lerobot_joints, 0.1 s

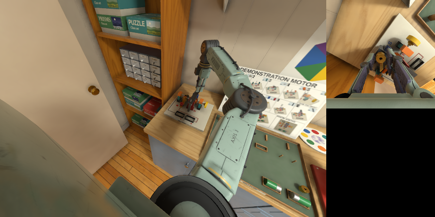R joints 14 98 -82 54 93 -101 -85, 868 154 133, -1 0 -100, -81 -59 1, 30. Torso joints 613. Base. Camera 225 42 563, 59 36 -72, 52 -85 0
{"j1.pos": 13.6, "j2.pos": 98.4, "j3.pos": -82.4, "j4.pos": 53.7, "j5.pos": 92.5, "j6.pos": -101.4, "j7.pos": -85.4, "grip.pos": 25, "t1.pos": 612.5, "forward.pos": 0.0, "left.pos": 0.0, "turn_left.pos": 0.0}

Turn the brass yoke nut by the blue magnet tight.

{"j1.pos": 13.8, "j2.pos": 98.5, "j3.pos": -82.3, "j4.pos": 54.2, "j5.pos": 92.4, "j6.pos": -101.3, "j7.pos": -113.1, "grip.pos": 25, "t1.pos": 612.0, "forward.pos": 0.1, "left.pos": 0.1, "turn_left.pos": 0.0}
